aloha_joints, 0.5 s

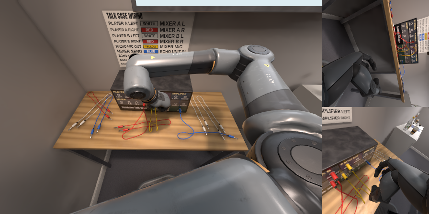R joints 80 52 -70 117 -104 113 -8, 427 -89 1037, 22 19 -96, 1 -98 -20, 13, tips 18 26 108, 26 66 109, 6 44 75, -13 40 66. L joints -53 24 -25 74 -28 68 129, 85 146 736, 21 -96 19, -87 -9 49, 12, tips 17 -26 108, 26 -66 109, 6 -44 75, -13 -40 66. Torso joints 692. Base. Head -16 52. Camera 122 -21 1439, 59 -17 -79, -28 -96 0
[-0.931, 0.415, -0.435, 1.294, -0.496, 1.178, 2.245, 0.13, 0.017, -0.026, 0.108, 0.026, -0.066, 0.109, 0.006, -0.044, 0.075, -0.013, -0.040, 0.066, 1.392, 0.911, -1.222, 2.039, -1.818, 1.970, -0.134, 0.13, 0.018, 0.026, 0.108, 0.026, 0.066, 0.109, 0.006, 0.044, 0.075, -0.013, 0.040, 0.066, 0.692, 0.000, 0.000, 0.000, -0.286, 0.909]

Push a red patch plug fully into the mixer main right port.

[-0.935, 0.415, -0.435, 1.303, -0.498, 1.172, 2.246, 0.13, 0.017, -0.026, 0.108, 0.026, -0.066, 0.109, 0.006, -0.044, 0.075, -0.013, -0.040, 0.067, 1.800, 0.452, -1.600, 1.692, -1.830, 1.726, -0.366, 0.14, 0.018, 0.025, 0.107, 0.025, 0.067, 0.109, 0.006, 0.044, 0.075, -0.013, 0.040, 0.066, 0.691, 0.000, 0.000, 0.000, -0.286, 0.909]
